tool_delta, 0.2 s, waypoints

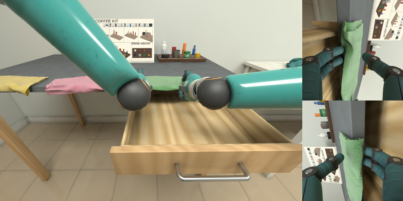R 136 207 454, -2 35 94, 0 94 -35, 33, tips 0 -25 144, 12 25 146, -12 25 146. L -40 198 445, -1 33 95, 0 -95 33, 36, tips 0 27 145, 12 -25 147, -12 -27 146. Base. Head 0 32. Camera 1061, 0 52 85, 100 0 0

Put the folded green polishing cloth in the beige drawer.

R500498497499500500489t500506501i500493501m500493501 L500501498501500500485t500492500i500508500m500507500 B500500500
